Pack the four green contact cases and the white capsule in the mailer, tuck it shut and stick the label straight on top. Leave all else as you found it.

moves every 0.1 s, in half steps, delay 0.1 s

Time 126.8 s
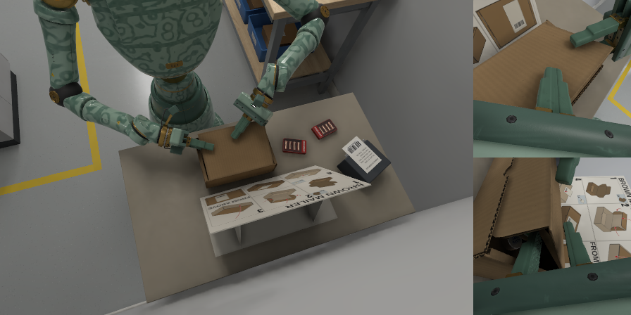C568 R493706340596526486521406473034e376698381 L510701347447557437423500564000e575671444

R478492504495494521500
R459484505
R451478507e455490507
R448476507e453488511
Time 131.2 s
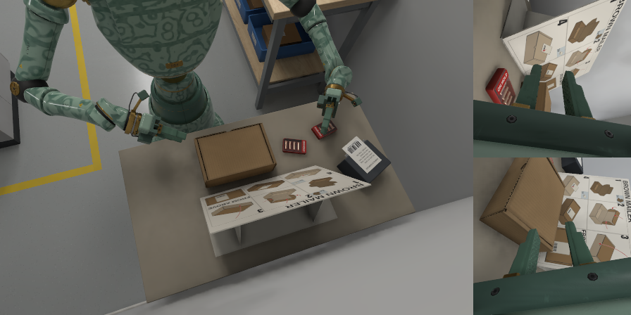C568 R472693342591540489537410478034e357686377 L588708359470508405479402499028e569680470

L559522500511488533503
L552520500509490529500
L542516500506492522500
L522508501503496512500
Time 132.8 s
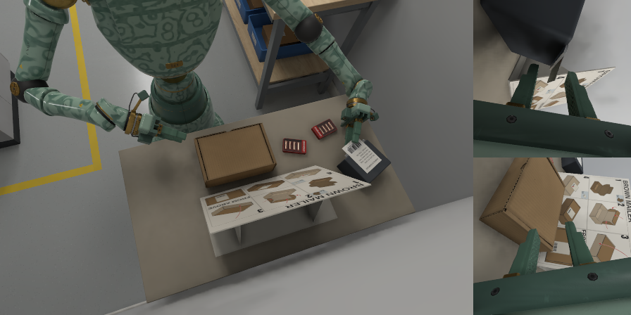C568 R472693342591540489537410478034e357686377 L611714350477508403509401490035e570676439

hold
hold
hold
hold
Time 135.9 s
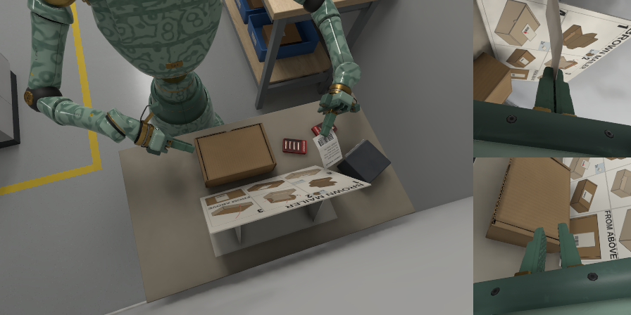C568 R479696335585553495538433437017e370686369 L576693347462521410520407470000e577669465

R516508484531512508500 L386502504500514500500e493510503
R516506484531512508496 L387504503497514500500e496508495
R516504482533514509500 L386504502497514500500e498506489
R517506483533514509500 L386504504498514499500e498506482
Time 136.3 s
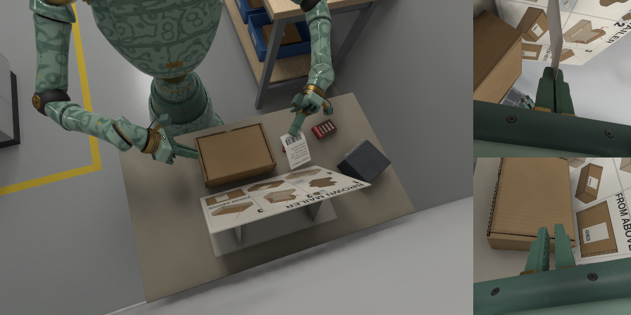C568 R482698331581558501535453419009e377685365 L552694347454521414517407469000e576671466

R517506483531512508500 L389502504498514499500e499504477
R517506483531512508497 L386502504500514500500e501502468
R516506482533514509500 L389502504500512500500
R516504482531514508495 L390502502500512500500
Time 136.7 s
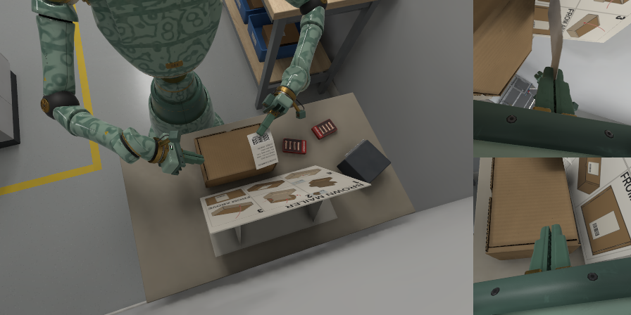C568 R486699327578563509529477407002e385682361 L527695347445520419513406468000e576672461

R513504485527512507500 L404502503500512500500
R510504490521508505500 L429502503500508500500
R506500495510504503500 L460502504500504500500
hold
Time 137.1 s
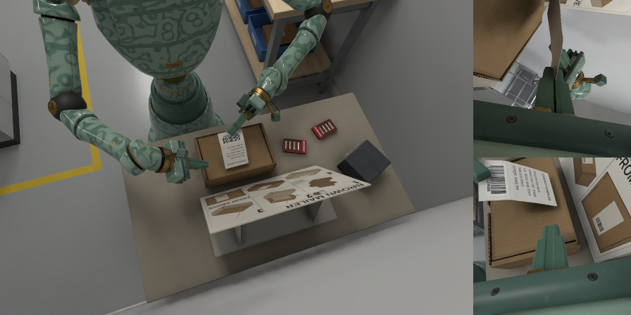C568 R489701323575564516521499402000e392679358 L506696347439520423511406467000e578667448

hold
hold
R522504504 L500508497
R546510508 L500520497
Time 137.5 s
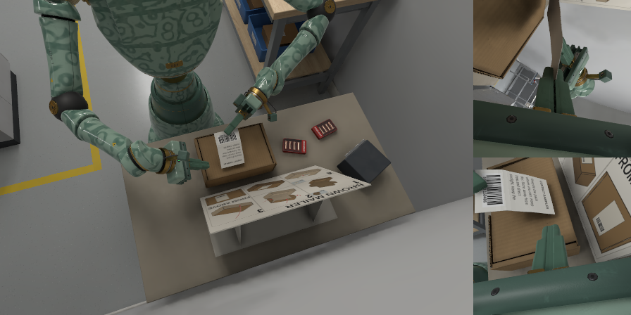C568 R490700323575564516521500402000e392679358 L504696347439520423511406467000e578665446

R558510512e551502505 L503524500
R559510513e554502507 L502522501498500499500
R557514514e551500507 L500522503
R549518511e544500507 L499518504
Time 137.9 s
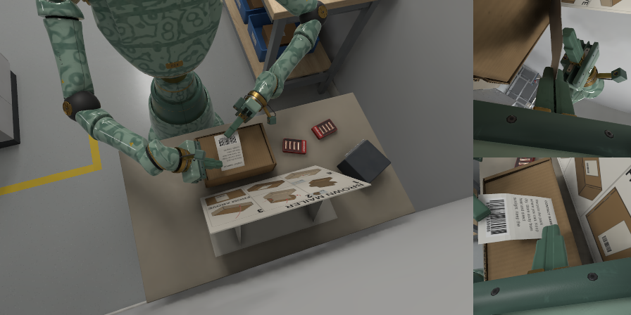C568 R501703325575564516521500402000e402679359 L505701347439520423510406467000e574674450

R537524507e536502508 L498510503
R528528505e527504510 L499504502
R520530507e520506510
R513526507e517508507
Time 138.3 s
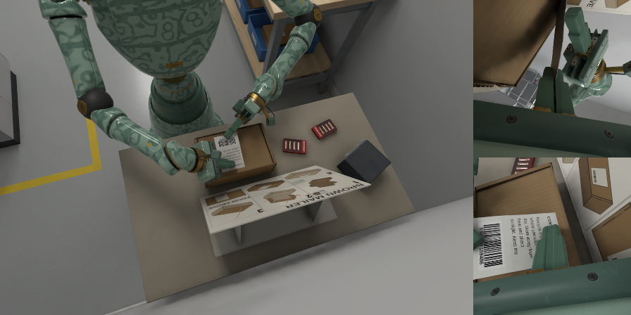C568 R510708327575564516521500402000e411679361 L504704348439520423510406468000e572678452

R505516503
R500512500499500502500 L499498502
hold
hold
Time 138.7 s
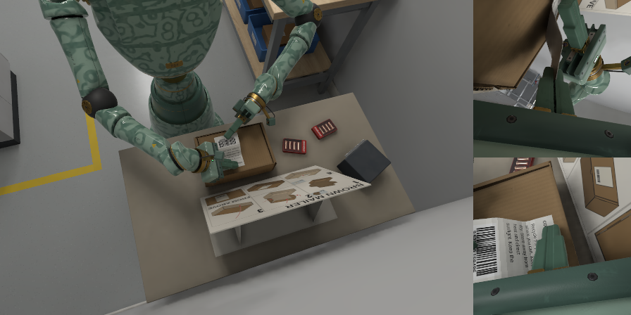C568 R512711328575564516521500402000e413680362 L505704347439520423510406467000e572678452

L499496502500500500512
hold
R499510502 L500500500
hold
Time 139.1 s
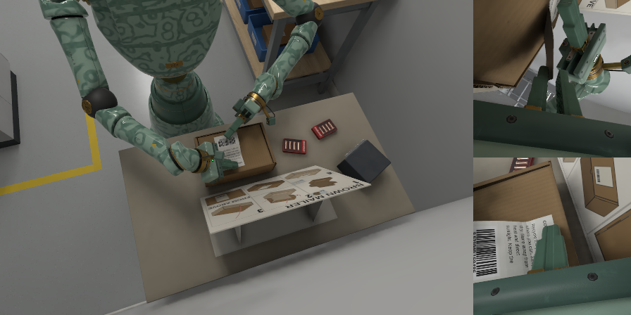C568 R512711328575564516521499402000e413680362 L504704348439521423510406467012e573677451

L500500503
L499496522
R498510503 L503490544500500500511
R493510517 L519480556
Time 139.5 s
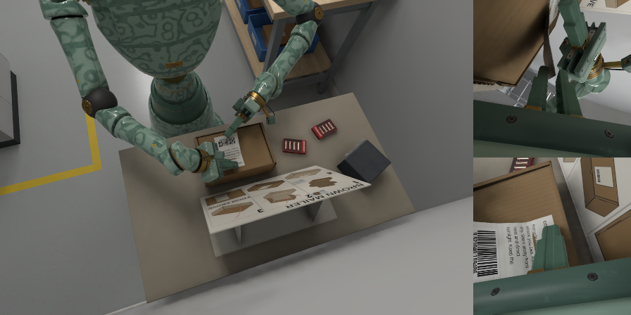C568 R512711328575564516521499402000e413680362 L504703350439520423510406467012e573676453

R489510532 L539470555500500500528
R486510539 L562460544
R486510539 L577452533499500502514
R486510539 L573456525
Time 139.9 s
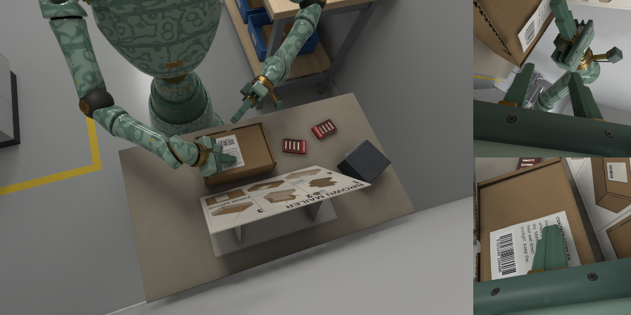C568 R510711333575564516521499402000e408684363 L513697361440521423510406467046e576671468

R487510542 L558466519
R486510544 L532480511
R485512541 L510492503
R486510539e482520519 L501498498500500500500
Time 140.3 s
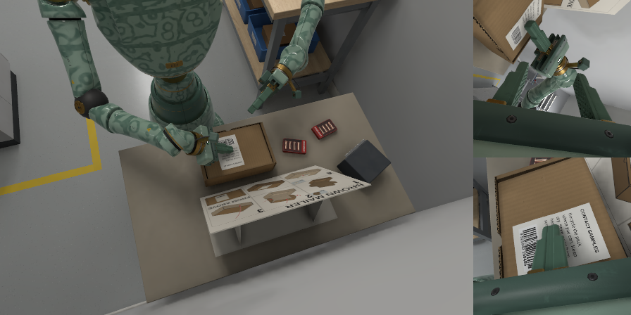C568 R508711342575564516521499402000e403688366 L525690366439520423510406467060e576666477

R485508541
R487508542
R488508538
R492508521
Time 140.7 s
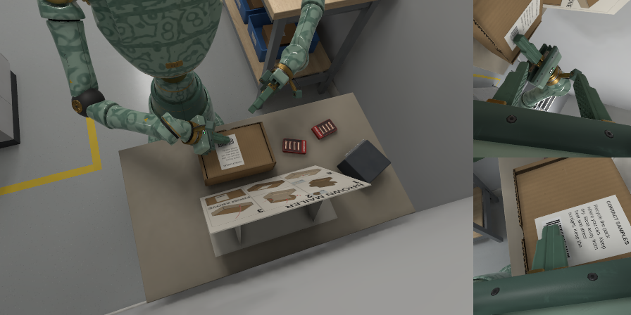C568 R505712351575564516521499402000e398692370 L525690366439520423510406467060e576666477

hold
R499508502502500501500 L501500498
hold
R497504500
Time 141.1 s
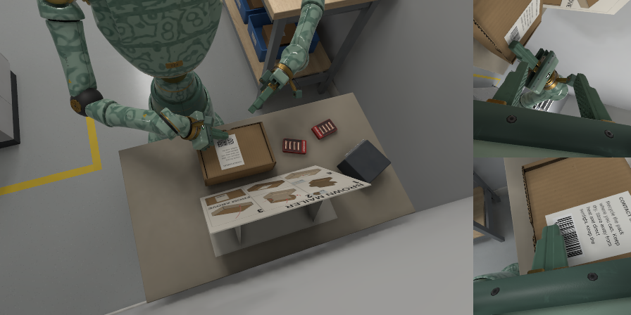C568 R504712354575564516521500402000e397693371 L525690366439520423510406467060e576666477

R493486500
R485464497500500503516
R463446493
R441442492500500500537
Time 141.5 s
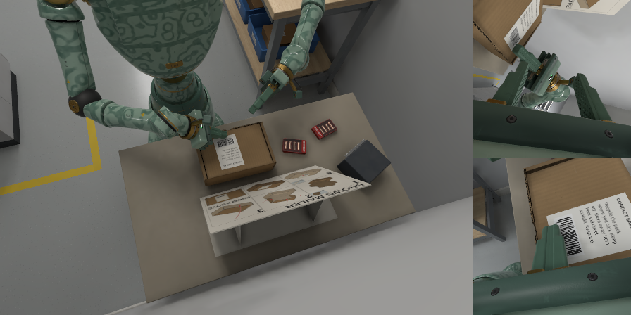C568 R503708353575564516521500402000e396691369 L525690366439520423510406467060e576666477

R425448491e441486490
R415456488500498500540e432488495
R414462490500498500540
R417464489500500500540
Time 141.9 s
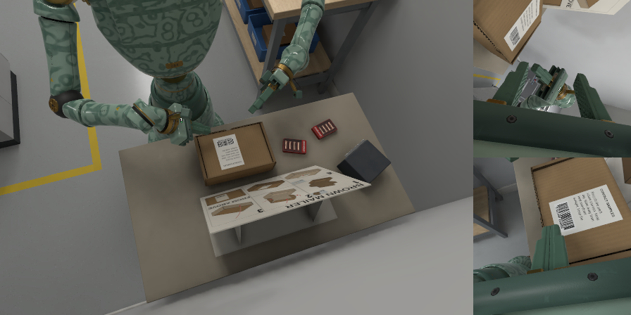C568 R487697351575564516521500402013e383688366 L525690366439520423510406467060e576666477

R431470493502500501530
R447478494
R472488497
R491496499
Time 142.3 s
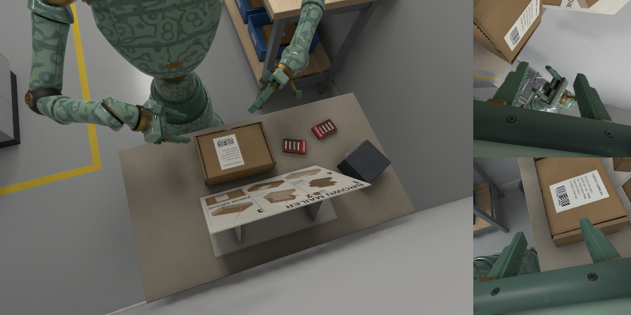C568 R472691349575565516521500402070e370684366 L525690366439520423510406467060e576666477

hold
hold
hold
hold
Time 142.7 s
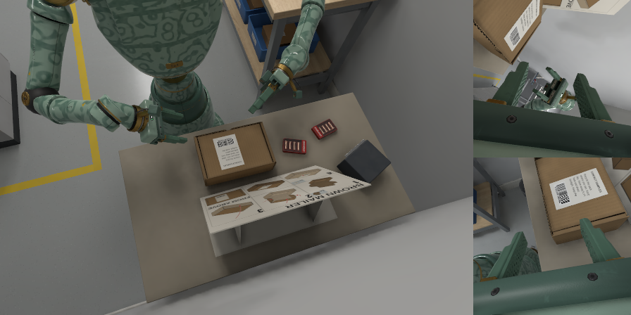C568 R471690349575565516521500402070e370684366 L525690366439520423510406467060e576666477

hold
hold
hold
hold
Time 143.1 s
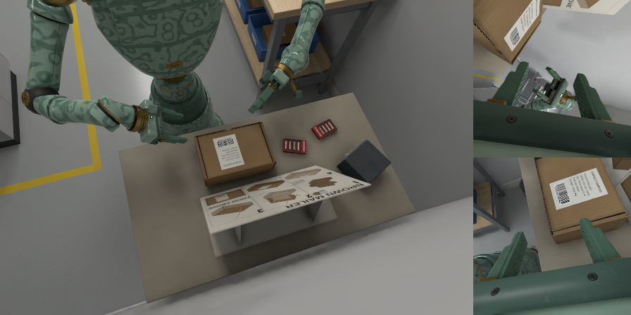C568 R471690349575565516521500402070e370684366 L525690366439520423510406467060e576666477

hold
hold
hold
hold
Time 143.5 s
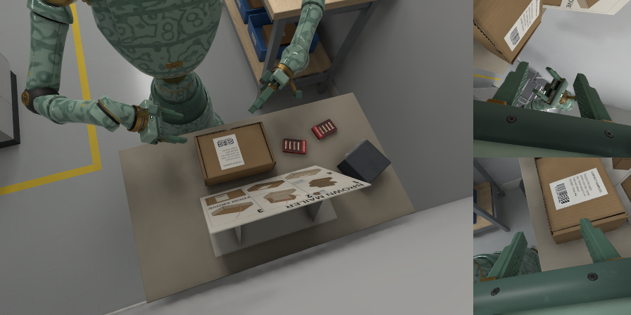C568 R471690349575565516521500402070e370684366 L525690366439520423510406467060e576666477

done
